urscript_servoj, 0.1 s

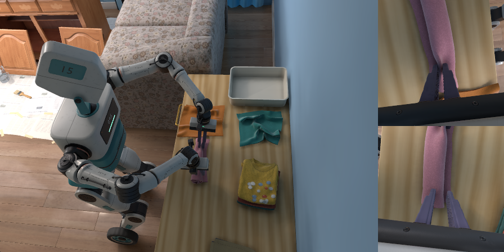R joints 103 23 -117 83 -69 57 -39, 535 -71 57, 6 22 -97, 100 0 6, 25. L joints 98 24 -116 74 -61 66 -49, 522 102 35, -11 -23 -97, -99 0 12, 10. Torso joints 305. Base. Camera 756 -845 1493, -17 58 -79, 98 14 -11
servoj([1.7967, 0.4044, -2.0496, 1.4445, -1.2036, 1.0033, -0.6767]) # right
rq_move(205) # right
servoj([1.7077, 0.4192, -2.0241, 1.2892, -1.0643, 1.1570, -0.8571]) # left
rq_move(236) # left
set_torso([0.305])
set_base([0.000, 0.000, 0.0000])

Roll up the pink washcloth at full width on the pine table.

servoj([1.8152, 0.4131, -2.0538, 1.4740, -1.2232, 0.9900, -0.6532]) # right
servoj([1.7035, 0.4167, -2.0267, 1.2855, -1.0675, 1.1545, -0.8576]) # left
rq_move(241) # left
